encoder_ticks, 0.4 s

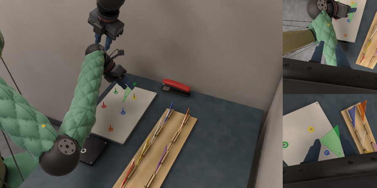R joints 50 36 -77 121 18 -95 -146, 681 -76 125, 59 -12 -80, 50 -72 48, 49. L joints 127 -4 -121 98 136 -77 125, 590 -192 418, -18 30 -94, 71 -61 -34, 30. Torso joints 808. Camera 591 -1094 931, 11 76 -64, 99 -15 -1
2614,2458,1173,3423,2258,964,391,49,3494,2001,667,3165,3595,1172,3476,30,808

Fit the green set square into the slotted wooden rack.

2615,2555,1117,3476,2069,1052,366,39,3380,1990,663,3009,3555,1093,3544,30,808
